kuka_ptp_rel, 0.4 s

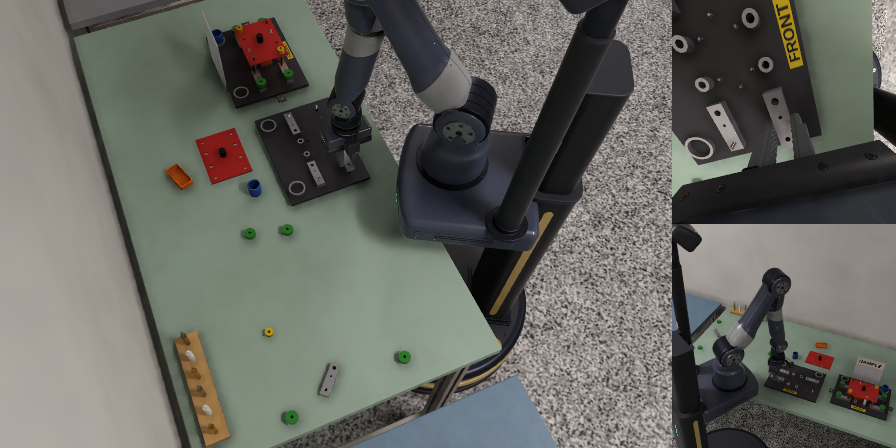R joints 10 42 128 1 11 49, 306 -44 871, -1 0 -100, -87 -50 0, 19. Torso joints 585. Base. Camera 214 857 2134, 6 -49 -87, -99 -12 -1

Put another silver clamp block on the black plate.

PTP_REL {A1 0.01, A2 1.03, A3 -0.20, A4 0.03, A5 -0.83, A6 -0.04}
GRIP(11.3)
